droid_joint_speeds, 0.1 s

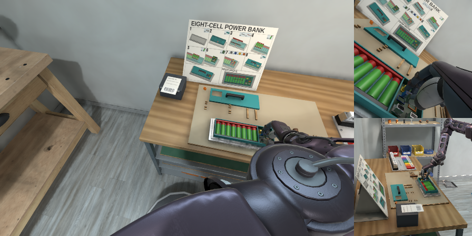R joints 71 120 -132 124 -28 -35 132, 193 -484 69, 19 -4 -98, 74 -66 17, 3, tips 12 31 105, 21 46 105, 5 48 105, -8 35 47, -18 35 43. Torso joints 705. Base. Camera 111 -36 613, 49 -25 -84, -46 -89 0

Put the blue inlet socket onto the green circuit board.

[0.03, -0.14, -0.06, 0.08, 0.38, -0.41, 0.06, 1.00, 0.000, 0.000, 0.000, 0.000, 0.000, 0.000, 0.000, 0.000, 0.000, 0.000, 0.000, 0.000, 0.000, 0.000, 0.000, 0.000, 0.000, 0.000, 0.00]
